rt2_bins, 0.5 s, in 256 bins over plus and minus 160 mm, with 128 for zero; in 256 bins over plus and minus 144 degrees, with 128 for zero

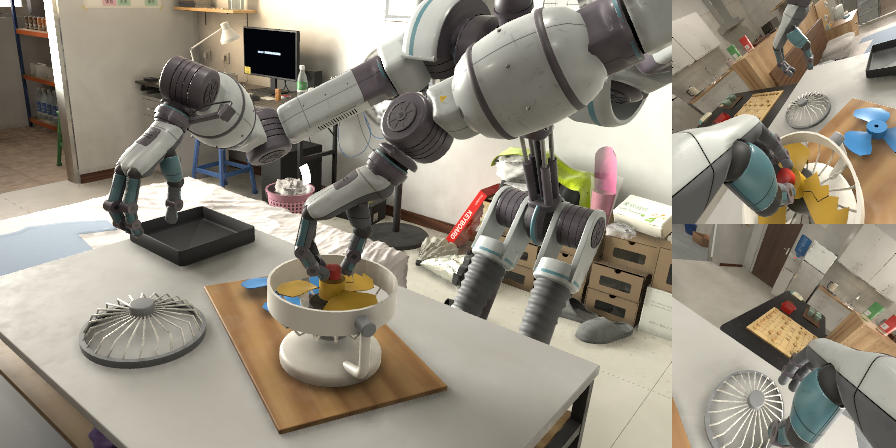R 804 -260 202, 0 0 -100, 99 11 0, 57, tips 21 19 153, 34 96 155, 9 96 154. L 664 56 181, -1 0 -100, -81 58 1, 18, tips 22 -38 152, 34 -77 154, 9 -76 154. Camera 1283 684 586, -66 -66 -36, -72 70 3

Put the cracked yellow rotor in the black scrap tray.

0 128 128 128 128 128 128 134 128 128 128 128 128 128 128 128 128 128 128 128 128 128 173 249 128 128 128 128 128 128 128 128 128
